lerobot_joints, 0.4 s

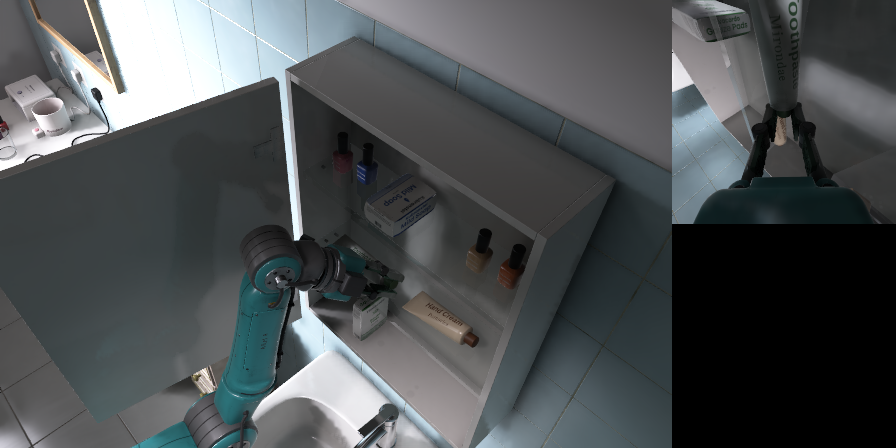R joints 9 78 87 -11 -113 73, 1051 -160 1436, 74 -30 -61, 66 12 74, 18. Camera 607 -542 2203, 45 51 -73, 74 -67 -1
{"j1.pos": 9.0, "j2.pos": 78.1, "j3.pos": 87.3, "j4.pos": -11.0, "j5.pos": -112.9, "j6.pos": 72.8, "grip.pos": 19}

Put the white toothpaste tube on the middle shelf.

{"j1.pos": 9.0, "j2.pos": 80.6, "j3.pos": 79.4, "j4.pos": -9.7, "j5.pos": -112.9, "j6.pos": 74.4, "grip.pos": 13}
